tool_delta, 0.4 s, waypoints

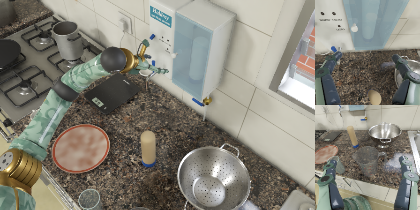R -110 718 114, 42 31 86, 89 7 -46, 83, tips 0 -50 96, 0 49 97. L -1 586 658, 65 54 53, 63 0 -78, 70, tips 0 40 96, 0 -41 97. Camera 1010, 0 76 65, 100 0 0

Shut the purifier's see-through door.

done
